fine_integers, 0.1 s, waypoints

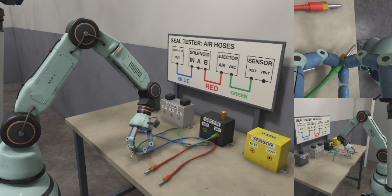R 309 -168 893, -51 -27 -82, -77 57 30, 11, tips 0 -15 133, 10 5 131, -11 8 133. Base. Camera -160 -843 1388, 59 75 -32, 79 -62 0
30851,-16788,89252,12289,-22045,-214,1068,0,-1543,13265,955,517,13059,-1136,770,13272,0,0,0

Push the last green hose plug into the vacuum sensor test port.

30890,-16762,89958,13088,-21475,142,0,0,-1043,12965,909,497,13021,-636,120,12772,-41,-8,1
